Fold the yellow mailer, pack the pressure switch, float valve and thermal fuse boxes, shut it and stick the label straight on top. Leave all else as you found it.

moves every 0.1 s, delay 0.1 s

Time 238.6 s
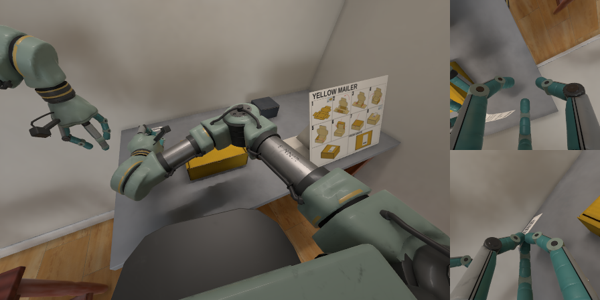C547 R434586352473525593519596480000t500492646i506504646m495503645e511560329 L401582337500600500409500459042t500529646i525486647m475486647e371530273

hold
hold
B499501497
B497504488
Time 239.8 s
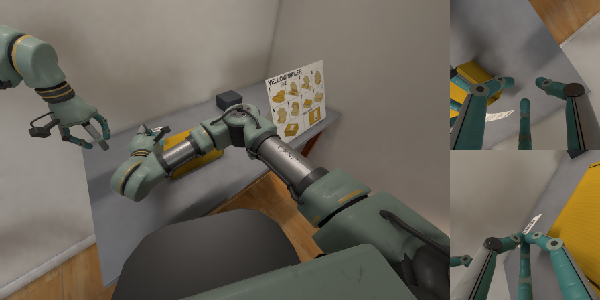C547 R434587351473525593519596480000t500492646i506504646m495503645e508560330 L401582337500600500409500459042t500529646i525486647m475486647e371530271

B482525422
B483523427
B485520436
B488517447
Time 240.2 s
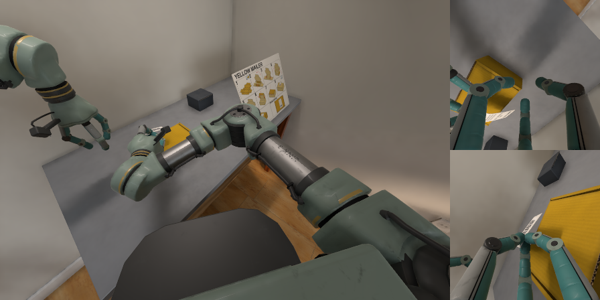C547 R434587352473525593519596480000t500492646i506504646m495503645e511560329 L401582337500600500409500459042t500529646i525486647m475486647e371530274

B490513461
B494508475
hold
hold
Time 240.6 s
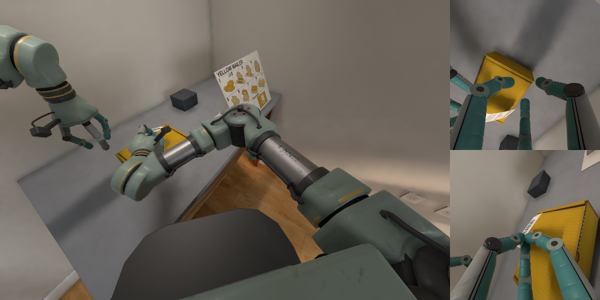C547 R434587352473525593519596480000t500492646i506504646m495503645e511560329 L401582337500600500409500459042t500529646i525486647m475486647e371530273

hold
hold
R501498498
hold
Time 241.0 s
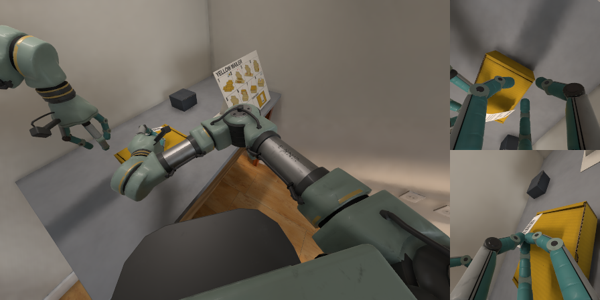C547 R434587352473525593519596480000t500492646i506504646m495503645e511560329 L401582337500600500409500459042t500529646i525486647m475486647e371530273

hold
hold
R502500499 L503499502t500501501i501500500
R502509500500502500500 L512500514499500499500i501499500m499499500
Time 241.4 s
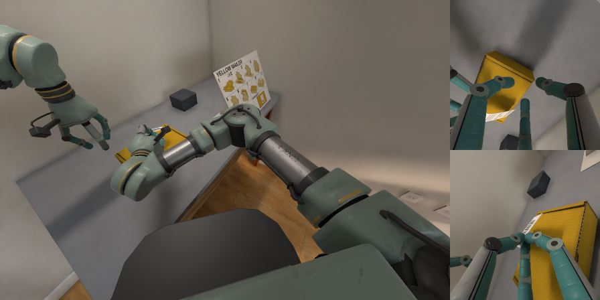C547 R434587352473525593519596480000t500492646i506504646m495503645e511560329 L401582337500600500409500459042t500529646i525486647m475486647e371530273

R503518500500504500500 L522501529498500498500t500501500
R503524500 L531501541498501497500
R504522499 L533501545498501497500
R504517498500501500500 L533501544498500497500
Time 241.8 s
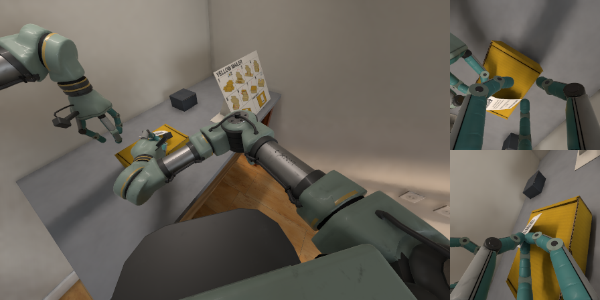C547 R434593352477525594518596479000t500492646i506504646m495503645e510564328 L408583347503600497409502459044t500530647i526485647m474485647e378530282

R505513496 L533502543498500497500
R504508496 L532502543498500497500
L531502541499501497500
L522500529
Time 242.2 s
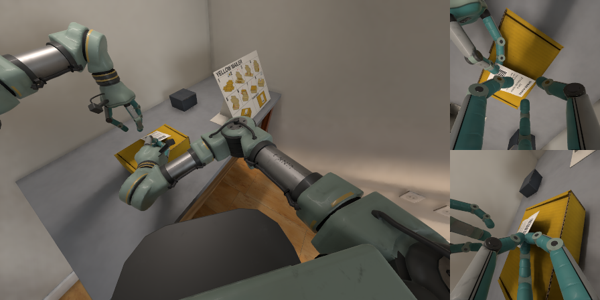C547 R435598351477525594518596479000t500492646i506504646m495503645e510569327 L420584364507600493409504460044t500530647i526485647m474485647e398531299

R501498499 L512499514500500499500
hold
hold
L501499497501500500500
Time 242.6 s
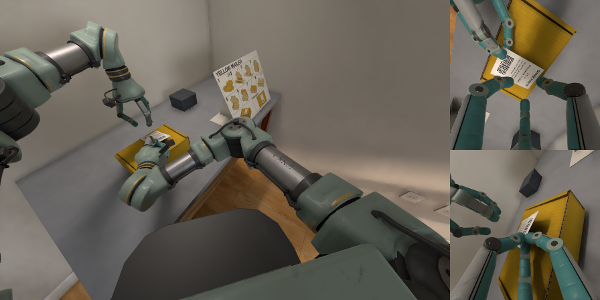C547 R435598351477525594518596479000t500492646i506504646m495503645e509569327 L423584368508599493409505460044t500530647i526485647m474485647e404531302

L501499498
hold
hold
hold
R503498499500498500500 L502511500t500498500i497502499m504502499
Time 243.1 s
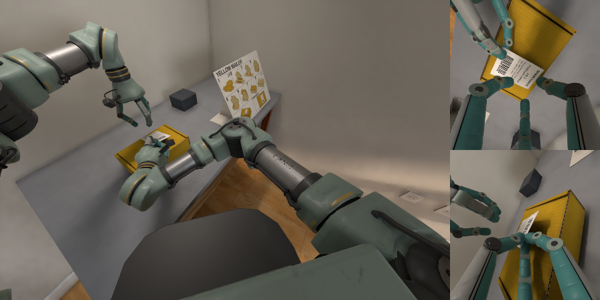C547 R435598351477525594518596479000t500492646i506504646m495503645e509569327 L423584368509599494409505460044t500530647i526485647m474485647e403532302

R505498500500497500500 L502524502t500494498i492505497m508505497
R507499501500495500500 L503535503t500498500i497502499m503502499
R506500501500496500500 L503534503t500501501i502499501m499499501
R505499501500497500500 L502523501t500503501
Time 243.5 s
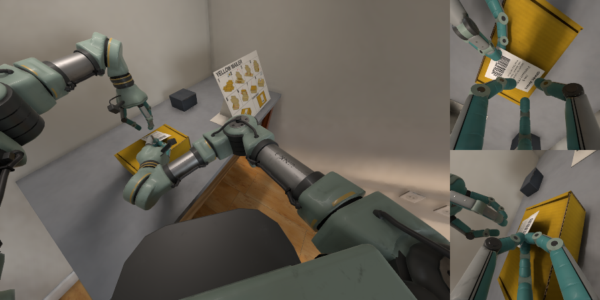C547 R436598351474525593519596479000t500492646i506504646m495503645e511567328 L423591369509599494409505460034t500526645i521488645m479488645e403536303

hold
hold
Lm499500500
hold
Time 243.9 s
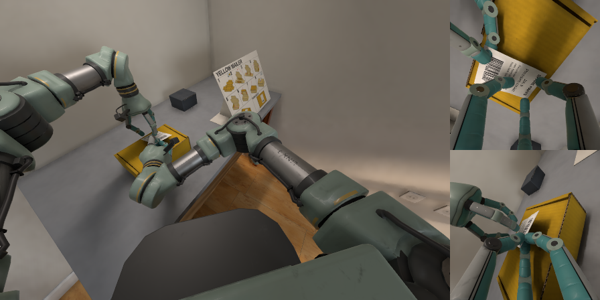C547 R437598352472525593520596480000t500492646i506504646m495503645e513566329 L423597369509599494409505460041t500529647i525485647m476486647e403539303

L502500499
L502503499
L502507499
L501510498
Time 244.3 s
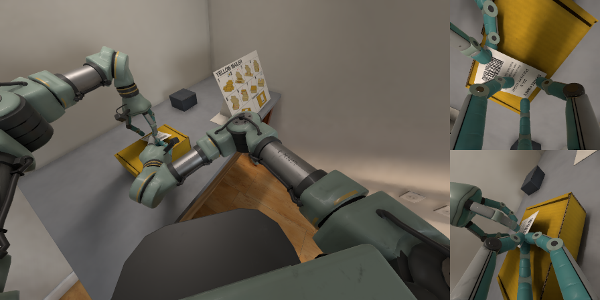C547 R437598352472525593520596480000t500492646i506504646m495503645e513566329 L423598369509599494409505460042t500529647i525485647m475486647e403540304

L501511498
L501512498
L502511499
L502508499
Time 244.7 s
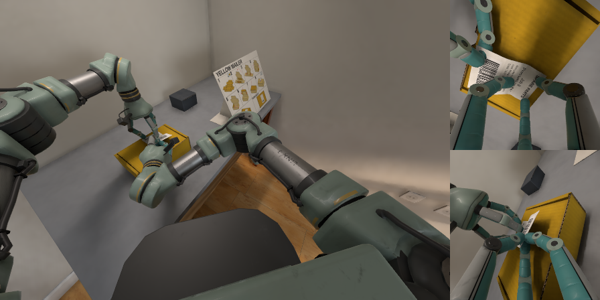C547 R437598352472525593520596480000t500492646i506504646m495503645e513566329 L423602369509599494409505460042t500529647i525485647m475486647e402542304

hold
hold
Rm514491490
Rt500507496i491495494m508495494 Li502498501
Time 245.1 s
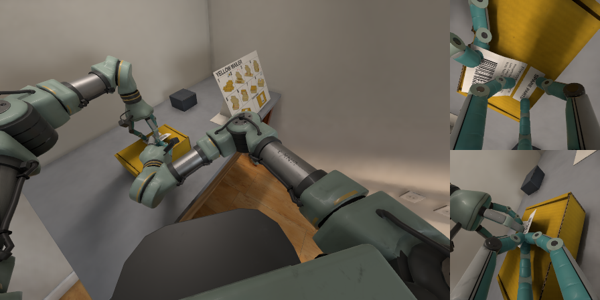C547 R437598352472525593520596480000t500492646i506504646m495503645e513566329 L423603370509599494409506460040t500529646i524487646m476486646e402543304

R501498500t500496499i502501499m496501499 Li503498501
Rt500489500i510506500m488506501 Lt500499500m499499500
Rt500488501i510506501m488506502
Rt500491501m487506503 Li503498501
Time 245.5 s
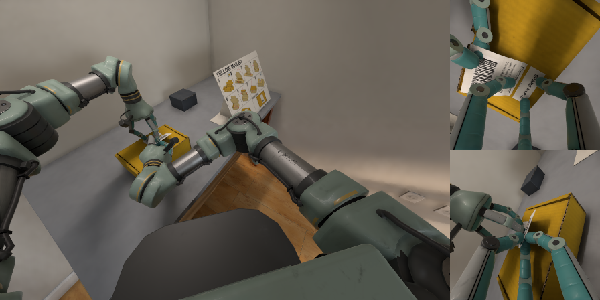C547 R437598352472525593520596480008t500485646i511506645m493505644e513566329 L423603370508600494409505460041t500529646i524486646m476486646e402543304

Rt500497500m487506503 Lt500499501m498500501
Rm493503502 L502503498i499500500
Rm499501500 Lt500500501m498500501
Rm502499500 Lm498500501
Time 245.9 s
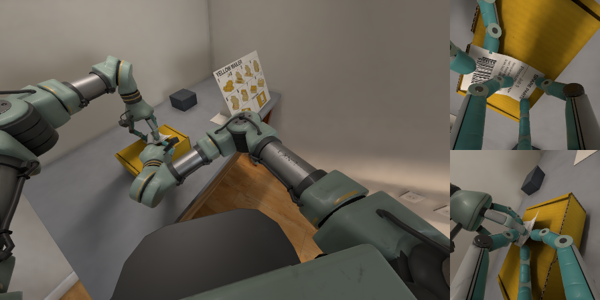C547 R437598352472525593520596480025t500480646i516510646m481511647e513566329 L423603370508600494409505460042t500528647i526485647m476485646e402543304

R501498499
Lm497501501
hold
R501498499
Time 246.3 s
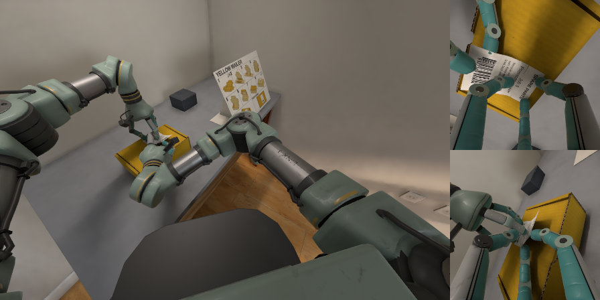C547 R437598352472525593520596480024t500480646i517510646m482510647e513566329 L423603370508600494409505460041t500528647i525485647m476485646e402543304

R502498499
R506497496 L502504498t500501500
R511497493
R514497490
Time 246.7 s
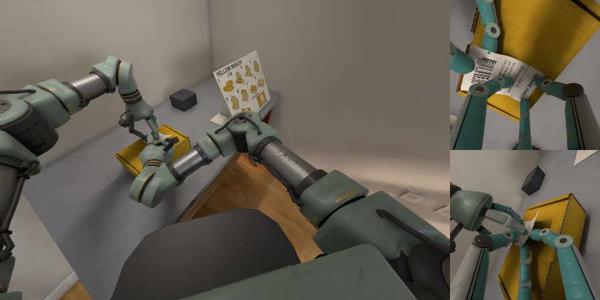C547 R437597352472525593520596480024t500480646i517510646m483510647e514567330 L423603370508600494409505460042t500529647i525485647m476486646e402543304

R515497488 Lm497500501
R516496482e506512500
R515495475
R508492472 Lt500500501m496500502
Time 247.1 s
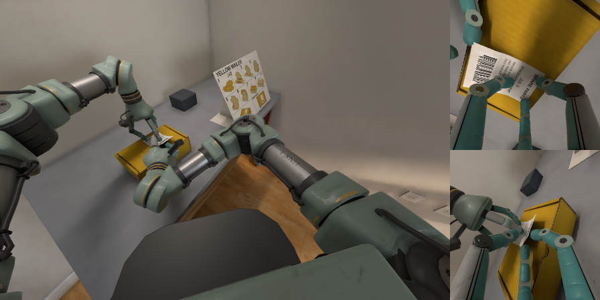C547 R442596347472525593520596480024t500480646i517510646m483510647e517571330 L423603370508600495409505460042t500529646i525485647m476486646e402543304

R500491471
R492489470501499500500e489554476
R487488465e483576458 L505505495m496499501
R483485459e473582440 L510505491
